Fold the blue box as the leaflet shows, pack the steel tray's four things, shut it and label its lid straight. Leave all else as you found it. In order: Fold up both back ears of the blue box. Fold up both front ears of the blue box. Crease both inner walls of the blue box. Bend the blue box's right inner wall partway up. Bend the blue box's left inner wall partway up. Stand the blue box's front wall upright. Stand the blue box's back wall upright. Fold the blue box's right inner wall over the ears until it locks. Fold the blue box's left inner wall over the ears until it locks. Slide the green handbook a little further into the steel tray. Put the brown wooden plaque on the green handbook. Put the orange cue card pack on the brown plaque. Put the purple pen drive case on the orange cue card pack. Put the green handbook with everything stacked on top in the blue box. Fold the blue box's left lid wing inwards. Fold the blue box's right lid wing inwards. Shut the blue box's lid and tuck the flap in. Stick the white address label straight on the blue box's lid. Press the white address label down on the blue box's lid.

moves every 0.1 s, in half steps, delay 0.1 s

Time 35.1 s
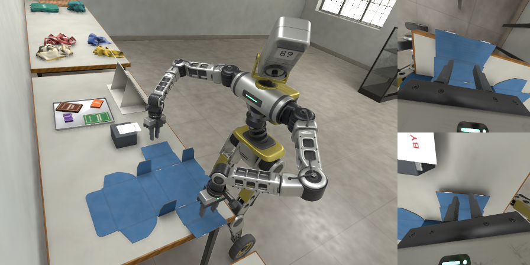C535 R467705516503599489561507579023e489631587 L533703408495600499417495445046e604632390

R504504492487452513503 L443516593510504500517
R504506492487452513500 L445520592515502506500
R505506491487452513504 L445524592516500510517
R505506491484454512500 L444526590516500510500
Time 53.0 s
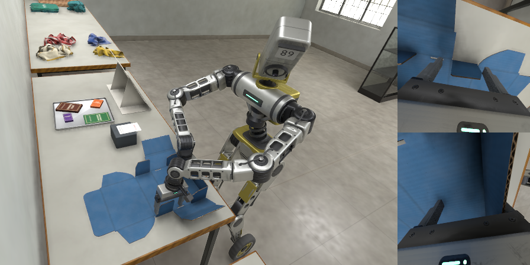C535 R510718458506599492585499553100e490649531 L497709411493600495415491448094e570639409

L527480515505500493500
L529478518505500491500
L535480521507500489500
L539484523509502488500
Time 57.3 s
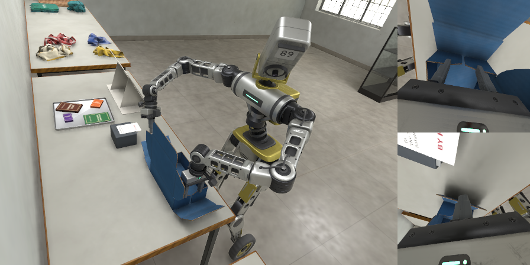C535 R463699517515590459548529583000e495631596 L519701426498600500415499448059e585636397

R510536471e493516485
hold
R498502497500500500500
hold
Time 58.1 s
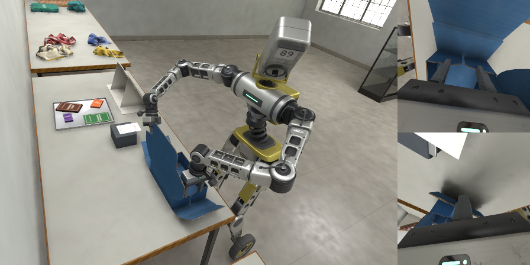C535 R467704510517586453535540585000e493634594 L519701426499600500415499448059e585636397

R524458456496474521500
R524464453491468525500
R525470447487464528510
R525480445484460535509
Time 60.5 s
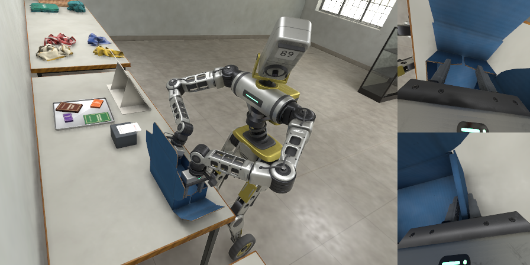C535 R484714476463589473448504585019e486648558 L519701426498600500415499448059e585636397

hold
hold
hold
hold
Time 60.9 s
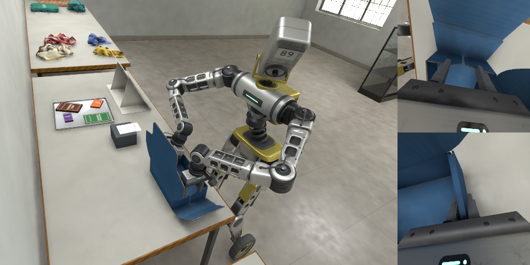C535 R484714476463589473448504585016e486648559 L519701426498600500415499448059e585636397

R489508509526502520510
R483512511540500535509
R482522506531500529500
R484536505
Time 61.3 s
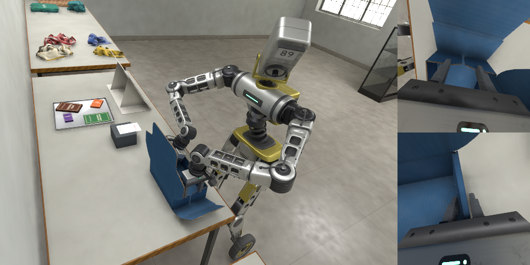C535 R483714477451586486448484584026e486649552 L519701426498600500415498448059e585636398

R487538506
R487538506505504503490
R487538506505504503490
R488538501505502503492
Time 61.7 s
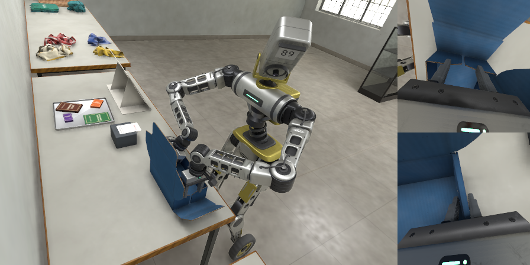C535 R483714478449585487449482584020e486649550 L519701426498600500415498448059e585636398

R490538500505500503500
R490540500507500505513
hold
R490538500
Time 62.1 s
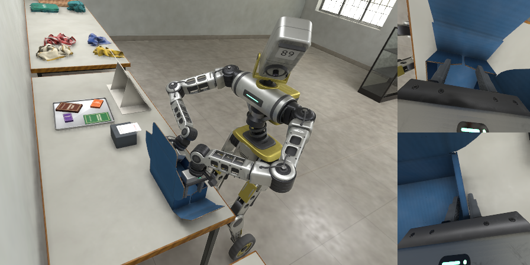C535 R483715478450586487448483583032e486649551 L519701426498600500415498448059e585636398

hold
hold
R489534496
R489540496
R489540496501504504500
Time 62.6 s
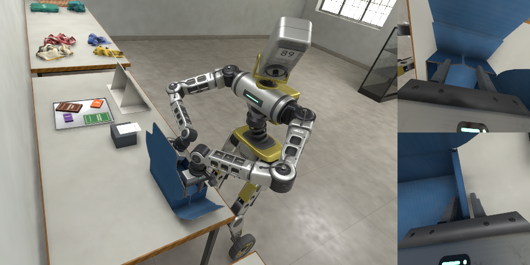C535 R483715478450586489448480583032e486649550 L519701426498600500415498448059e585636398

R489538496498504501500
R497534487483504488500
R504528482470504478500
R500526487478504485500
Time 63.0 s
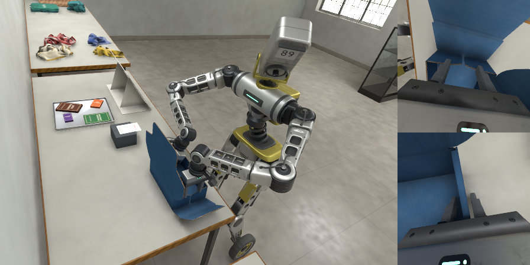C535 R484716477455588485447488584032e486649552 L519701426498600500415498448059e585636398

hold
hold
L501486492
L504448486500502497461
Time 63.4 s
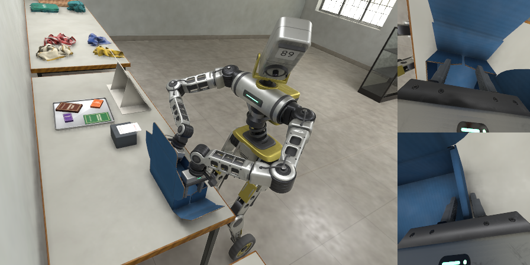C535 R485716476463590477447500585032e486649556 L519701426498600500415498448059e585636398

L510434474504508502500
L524450456506516508460
L533478436511522514480
L540498425514528517500
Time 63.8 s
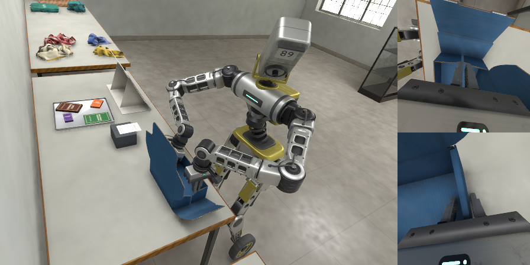C535 R485716476462590477447500585032e486649556 L523689420496600502412498453006e592631393

L542508421515530519500
L542510421515530519500
L541510419514530517500
L539514423513532520500
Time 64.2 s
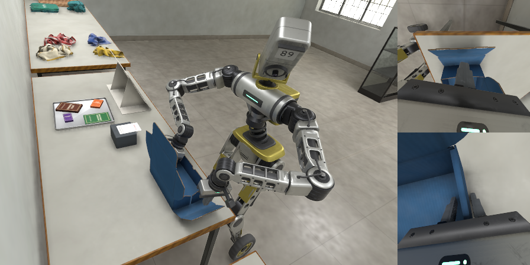C535 R485716476462590477447500585032e486649556 L532689404484597515405488472000e613631389

L528534445514536524500
L514554469514538530500
L493558501513530526500
L477550523510520520500
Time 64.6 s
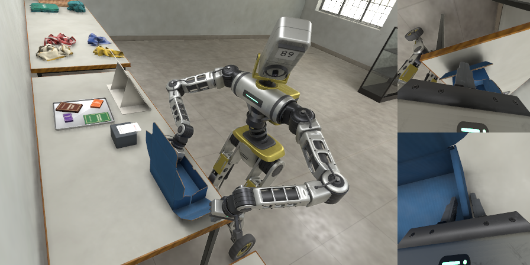C535 R485716476462590477447500585032e486649556 L539695392472591531404472495000e624634389

L479530522506510511500e490514503
L491512507e497498500
hold
hold
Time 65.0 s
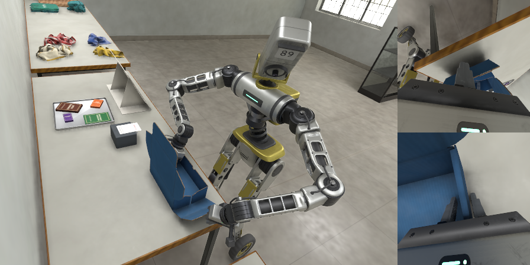C535 R485716476462590477447500585032e486649556 L536702396466586538407463502000e623637390

L488484517489518509500
L476466537478536517500
L469462545473542524500
L466468547475542527510
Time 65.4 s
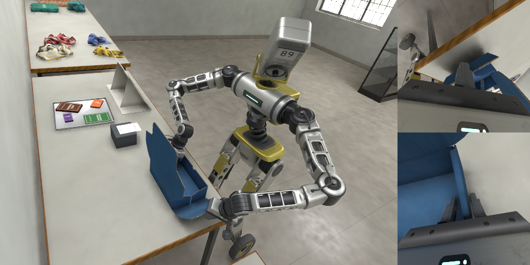C535 R485716476462590477447500585032e486649556 L534698400465587535411458518000e623636390

L464480548475542530508
L462490548475542533512
L462504548473544534500
L460514547474544535525
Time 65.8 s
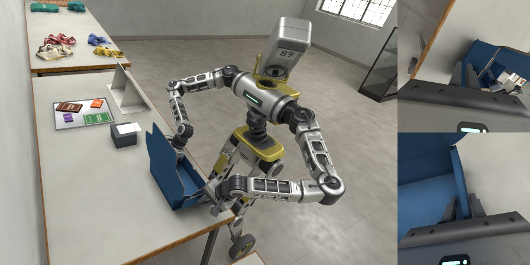C535 R485716476462590477447500585032e486649556 L527692410456585530434447553021e622636390

L459522545475540533500
L459528542477534529508
L466534544481522515500
L472538542483510498500
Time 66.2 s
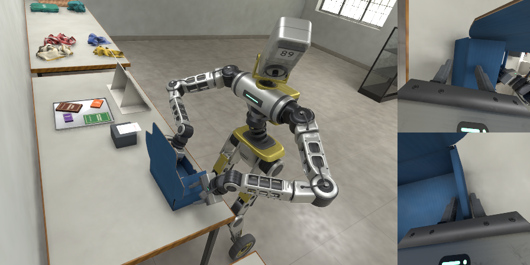C535 R485716476462590477447500585032e486649556 L518696421444577529470448580054e617642391

L483546536474496480500
L491550527461484473492
L499554508453476473500
L501552494454474478492
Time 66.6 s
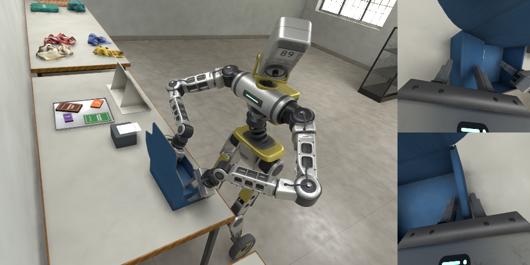C535 R485716476462590477447500585032e486649556 L515704428452587512464468587046e606645393

L496550488460480485500
L493544488468486495494
L496530488482492499500
hold
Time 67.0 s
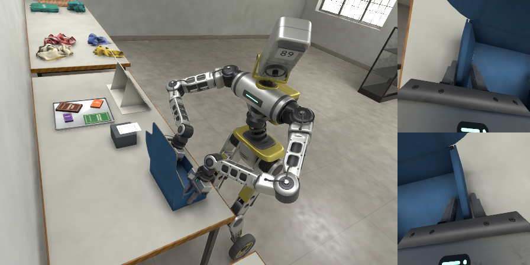C535 R485716476462590477447500585032e486649556 L514714427461589478449499586032e593650399

hold
L499504496500498500500
L501504489
L505504483499500498475
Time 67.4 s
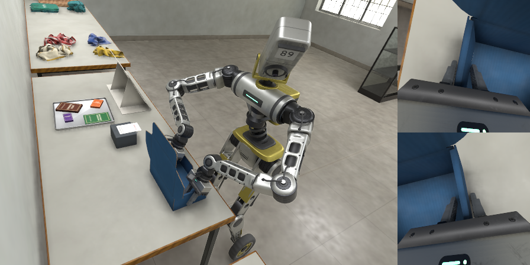C535 R485716476462590477447500585032e486649556 L514714427461589477448500585033e594651399

L505502483499500498500
hold
hold
R492524499497502502500
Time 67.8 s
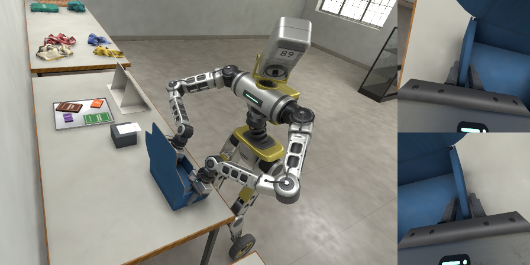C535 R485716476462590477447500585032e486649555 L515714426460589480448496586020e596650398

hold
L499506493
hold
hold
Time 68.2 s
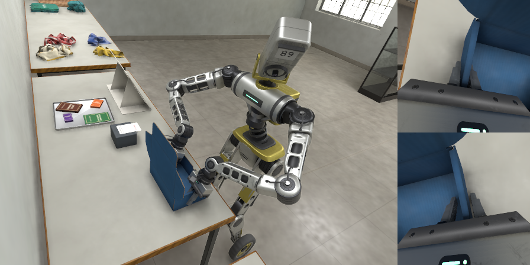C535 R485716475462590477448500585032e486649556 L515714425460589480448496585014e596650398

L499508486469500489510
L500510480451500483500
R491526502 L498522478459500487500
L496536482
